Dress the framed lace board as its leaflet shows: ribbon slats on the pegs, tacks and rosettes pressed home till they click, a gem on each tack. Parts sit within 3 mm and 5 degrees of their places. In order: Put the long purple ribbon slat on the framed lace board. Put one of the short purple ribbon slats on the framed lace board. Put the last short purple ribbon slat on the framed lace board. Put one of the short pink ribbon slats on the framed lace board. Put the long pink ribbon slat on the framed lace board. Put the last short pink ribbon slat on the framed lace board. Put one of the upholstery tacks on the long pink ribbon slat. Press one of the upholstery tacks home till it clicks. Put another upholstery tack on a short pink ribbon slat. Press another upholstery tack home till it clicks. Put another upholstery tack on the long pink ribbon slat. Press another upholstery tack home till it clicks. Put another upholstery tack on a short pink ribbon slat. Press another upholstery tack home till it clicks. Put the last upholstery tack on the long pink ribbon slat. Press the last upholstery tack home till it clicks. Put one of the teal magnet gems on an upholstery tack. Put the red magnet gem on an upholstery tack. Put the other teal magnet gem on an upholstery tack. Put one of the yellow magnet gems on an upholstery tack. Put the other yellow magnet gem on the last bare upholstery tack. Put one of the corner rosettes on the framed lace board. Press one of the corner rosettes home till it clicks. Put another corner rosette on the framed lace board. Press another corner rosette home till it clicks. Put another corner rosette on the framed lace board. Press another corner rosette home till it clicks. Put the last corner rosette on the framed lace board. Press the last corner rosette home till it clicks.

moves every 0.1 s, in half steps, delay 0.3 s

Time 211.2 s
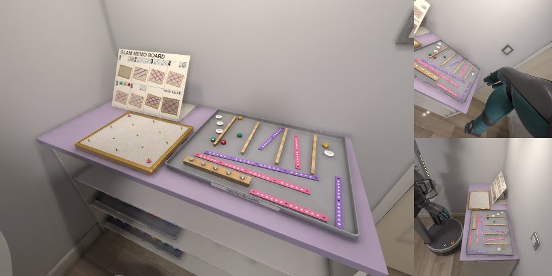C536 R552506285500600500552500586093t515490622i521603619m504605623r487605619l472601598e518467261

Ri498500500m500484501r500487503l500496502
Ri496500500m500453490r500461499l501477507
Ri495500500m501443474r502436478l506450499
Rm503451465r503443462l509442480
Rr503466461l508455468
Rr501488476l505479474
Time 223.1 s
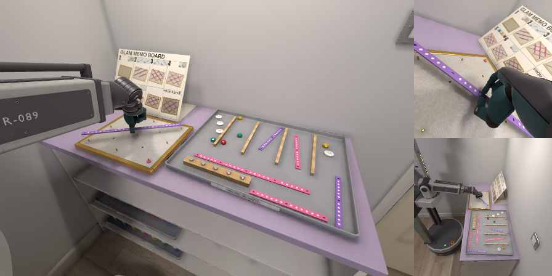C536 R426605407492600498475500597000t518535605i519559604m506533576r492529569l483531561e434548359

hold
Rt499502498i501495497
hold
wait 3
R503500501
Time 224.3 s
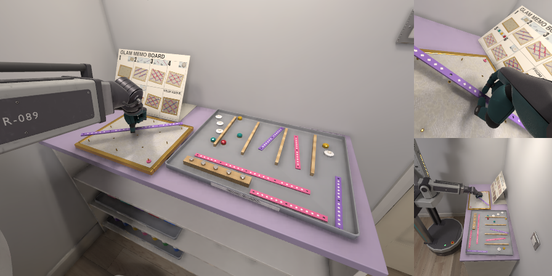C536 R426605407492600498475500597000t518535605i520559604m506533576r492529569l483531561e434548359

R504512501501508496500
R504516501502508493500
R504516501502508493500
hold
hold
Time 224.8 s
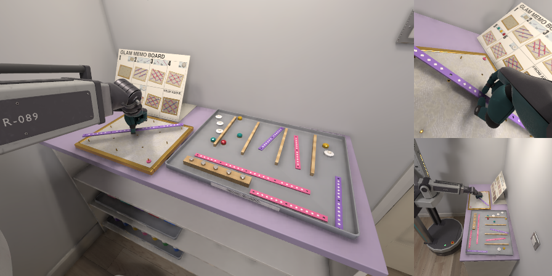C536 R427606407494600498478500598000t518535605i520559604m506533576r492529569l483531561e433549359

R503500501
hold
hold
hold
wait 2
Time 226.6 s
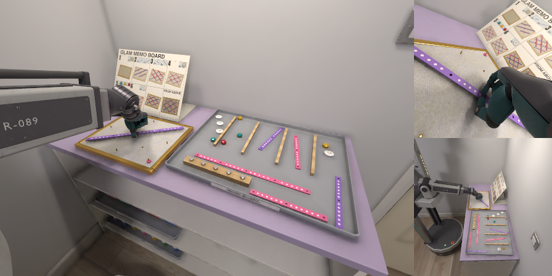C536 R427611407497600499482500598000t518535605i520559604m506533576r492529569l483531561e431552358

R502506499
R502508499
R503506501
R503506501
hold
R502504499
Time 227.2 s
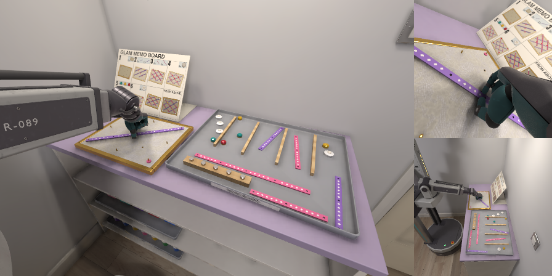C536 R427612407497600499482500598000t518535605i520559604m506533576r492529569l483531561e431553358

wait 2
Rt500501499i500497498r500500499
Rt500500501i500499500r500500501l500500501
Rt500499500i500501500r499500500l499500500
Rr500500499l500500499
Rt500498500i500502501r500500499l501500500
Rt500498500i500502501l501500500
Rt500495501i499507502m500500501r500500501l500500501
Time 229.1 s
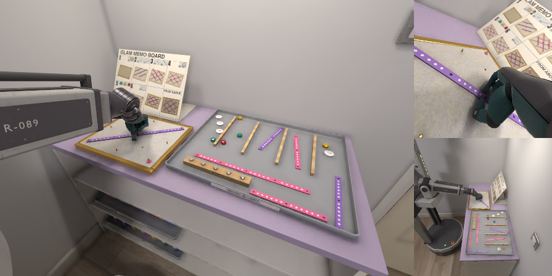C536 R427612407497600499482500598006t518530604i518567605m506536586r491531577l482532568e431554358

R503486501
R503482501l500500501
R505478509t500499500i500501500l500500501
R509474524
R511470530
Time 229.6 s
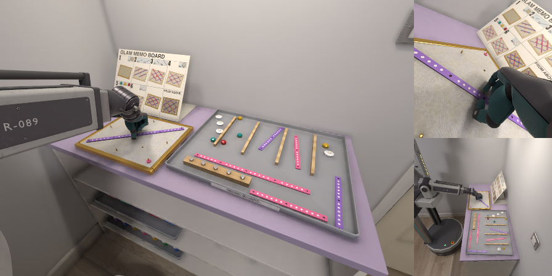C536 R427611407497600499482500598006t518530604i518566605m507536587r491531578l482532569e431553358

R509466524
R503468501
R494478472
R492486465
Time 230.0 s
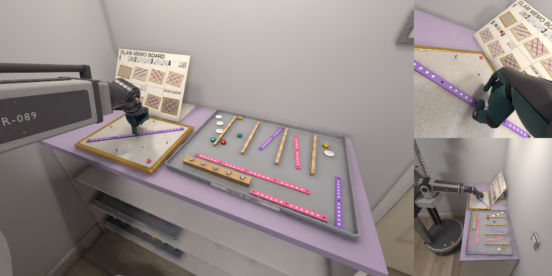C536 R428606411497600499482500598007t518529604i518567605m507537587r491531578l482532570e432548362

R497494480
R501500496
hold
hold
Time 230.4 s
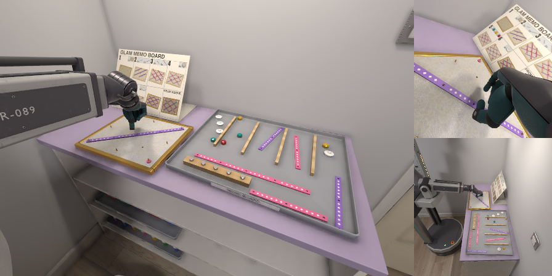C536 R427600408497600499482500598008t518529604i518567605m506537587r491532578l482532570e431544358

B504499500
B516497500
B529494500
B535493500
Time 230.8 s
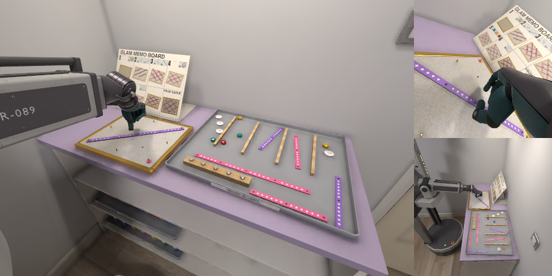C536 R427600407497600499482500598008t518529604i518567605m506537587r491532578l482532570e431544358

B531494500
B518497500
hold
hold
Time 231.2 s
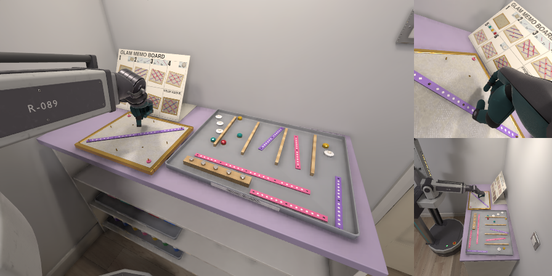C536 R434601415497600499482500598008t518529604i518567605m506537587r491532578l482532570e438544366

hold
hold
R524502506500510500500
R546500509500522500500
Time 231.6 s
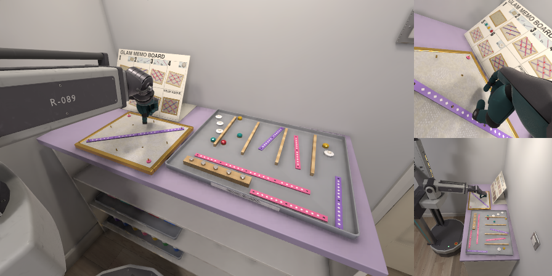C536 R436600418497600499482500598008t518529604i518567605m506537587r491532578l482532570e441544369

R564500511498532501500
R572502512497536499500
R579502514499538498500
R581502513499538498500
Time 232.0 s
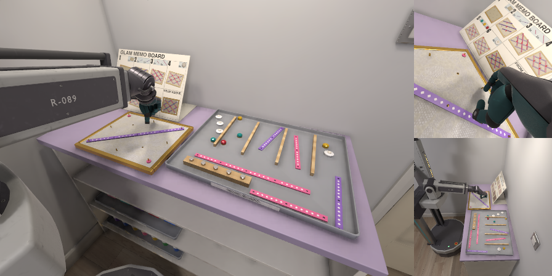C536 R441600419497600500489500599008t518529604i518567605m506537587r491532578l482532570e443544369

R581502512499538498500
R581502512499540498500
R580502510499540498500
R581502507499540498500
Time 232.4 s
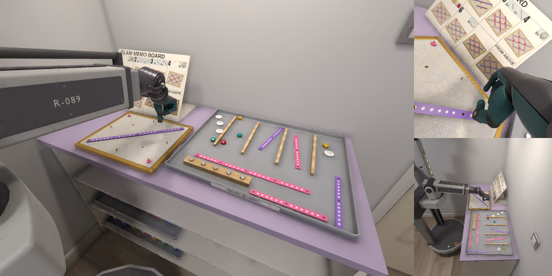C536 R456601422497600499515501599008t518529604i518567605m506537587r491532578l482532570e450544371

R581502507499540498500
R580502505499540498500
R580502503497538499500
R579500501497538497500
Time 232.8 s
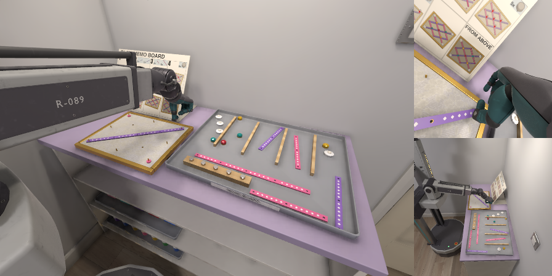C536 R472601424497600500542502591008t518529604i518567605m506537587r491532578l482532570e457545375

R579500501499540496500
R576502498499540498500
R577502496499540498500
R576502494499540498500
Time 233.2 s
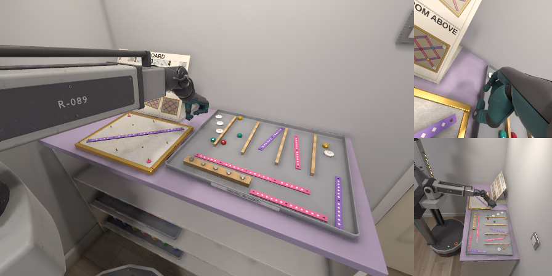C536 R489601425497600499565502576008t518529604i518567605m506537587r491532578l482532570e465545380

R574502493499540498500
R573502491497538499500
R573502489497540499500
R572502487499540498500
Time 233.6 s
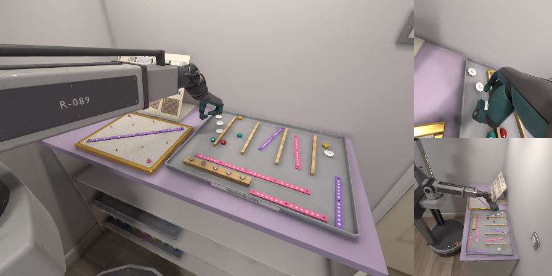C536 R504602424497600500584502554008t518529604i518567605m506537587r491532578l482532570e473546384

R571502485499540498500
R569502484499538498500
R569502484497538499500
R568502482497540499500
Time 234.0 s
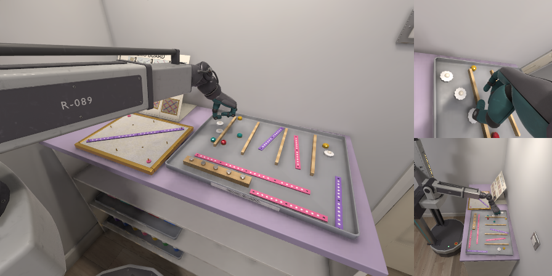C536 R519602422498600500596502529008t518529604i518567605m506537587r491532578l482532570e483546389

R565502481499540498500
R562502478499538498500
R562500478499538498500
R560500478497538499500
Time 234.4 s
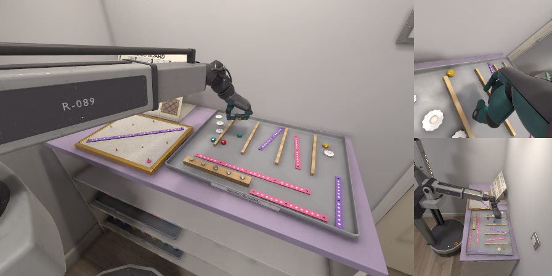C536 R533603419498600500600502501008t518529604i518567605m506537587r491532578l482532570e493547394

R560502477497538499500
R560502477500538500500
R559502475500540500500
R557502475499538498500
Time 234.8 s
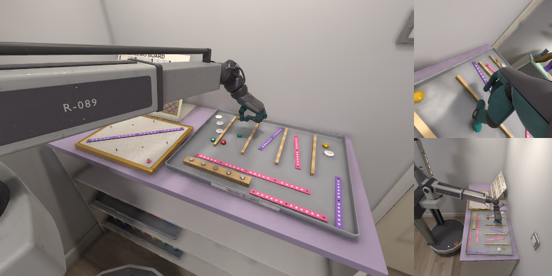C536 R546603414499600500596501473008t518529604i518567605m506537587r491532578l482532570e505547398

R551502477497536499500
R546504479498532501500
R531518487500522500500
R518530491499512498500
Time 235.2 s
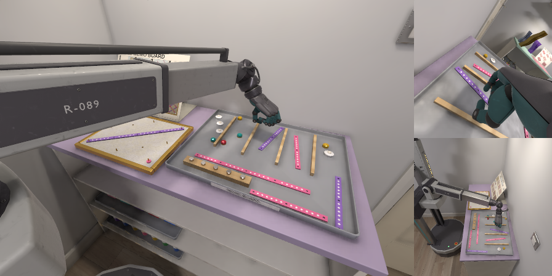C536 R558603409500600501585501447008t518529604i518567605m506537587r491532578l482532570e518548401

R508524497
hold
R500500500
hold
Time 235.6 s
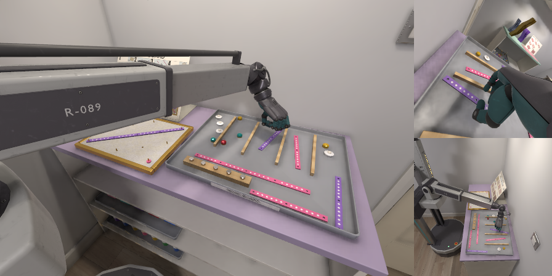C536 R565607406500600500575500434008t518529604i518567605m506537587r491532578l482532570e526551403

hold
hold
hold
hold
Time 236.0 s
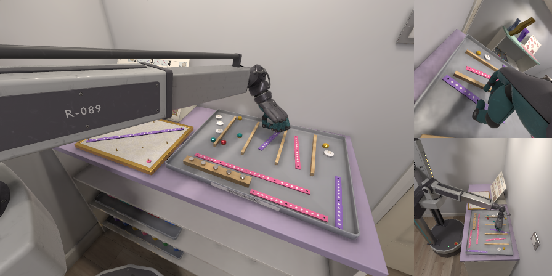C536 R565608406500600500575500434008t518529604i518567605m506537587r491532578l482532570e526552403

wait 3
R500500500
hold
hold
R503512501
R504524501501500502500
R504530501
R504530501
R503524501
R503516501
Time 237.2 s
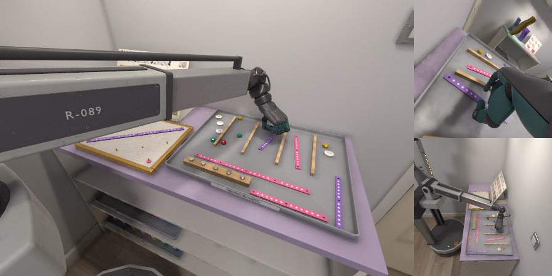C536 R566611406500600500575500434008t518529604i518567605m506537587r491532578l482532570e527554403

R500512500
R500508500
R500504500
hold
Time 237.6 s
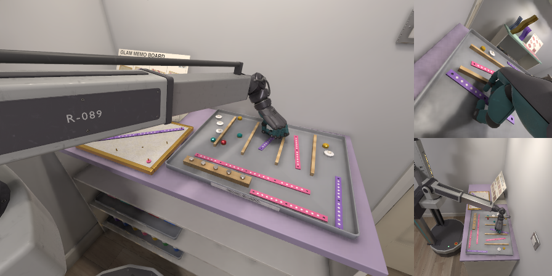C536 R566615406500600500575501434008t518529604i518567605m506537587r491532578l482532570e527559403

hold
Rt500503500i500497500
Rt500505500i500496500
hold
Ri501496500
Ri501495499
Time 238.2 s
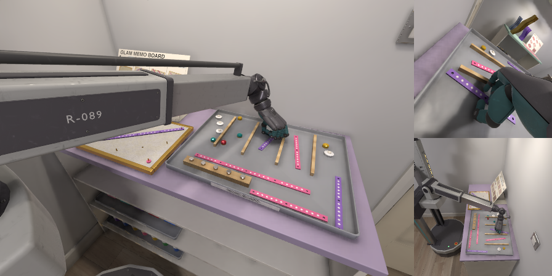C536 R566616406500600500575500434006t518530604i518566605m506537587r491532578l482532570e527559403

Rt500501500
Rt500502500i500495499
Rt500499500i500499500
Rt500501499i500498499m500499497r500499496l501500498
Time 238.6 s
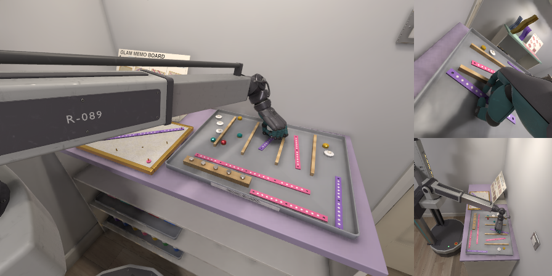C536 R566616406500600500575500434000t518534604i519561604m506537587r491532578l482532570e527559403

Rm500498496l501499496
Rt500503498i500497498m500498496r500499496l502499496
Rm500498496r500499496l501499496
Rm500498496r500499496l501500496
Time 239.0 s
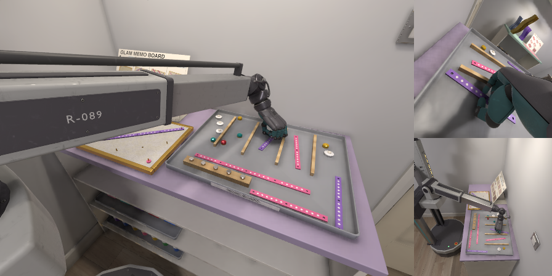C536 R566616406500600500575501434000t517534604i519559604m507536585r491531577l482532569e527559403

Rm500499496r500499496l501500497
Rm500499496r500499496l501500498
R502500499
R502494499m500500497r500500496
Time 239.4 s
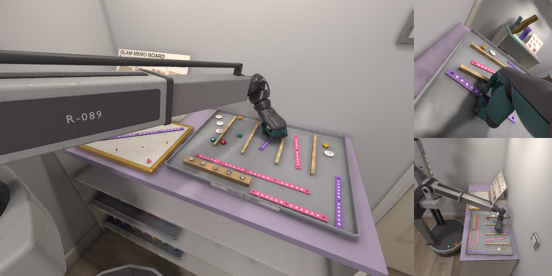C536 R566616406500600500575500434000t518535604i519559603m507533580r491530572l483531563e527559403

R500488500
R500484500
R500480500
R500476500
R500474500
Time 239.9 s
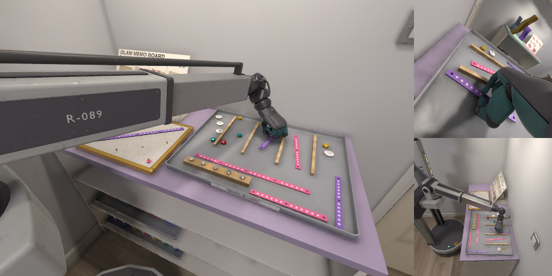C536 R566615406500600500575501434000t518535604i519560604m507533576r492529569l483531561e527558403

R501474502
R503472501
R502472499
R500478500
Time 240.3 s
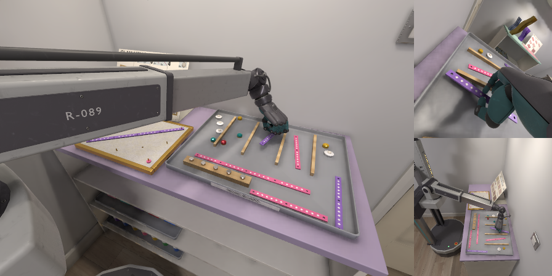C536 R566610406500600500575501434000t518535604i519560604m507533576r492529569l483531561e527554403

R500488500
hold
hold
hold
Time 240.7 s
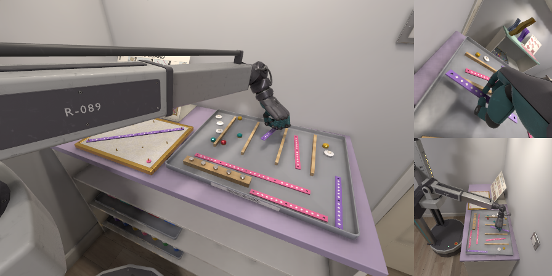C536 R566605406500600500575501434000t518535604i519560604m507533576r492529569l483531561e527550403

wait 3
R485484499500502500500
R464472496500506500500
R433476492499510498500
R411490487499512498500
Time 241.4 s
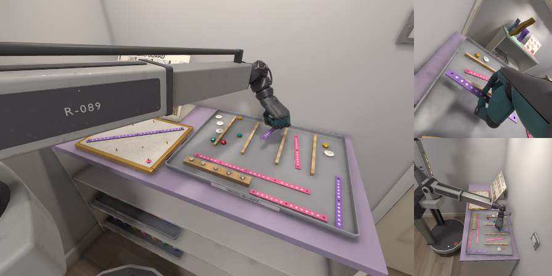C536 R566604406500600500575501434000t518535604i519560604m507533576r492529569l483531561e527549403

R395498486499514498500
R393500485501516497500
R391502486501516497500
R391502486500516500500
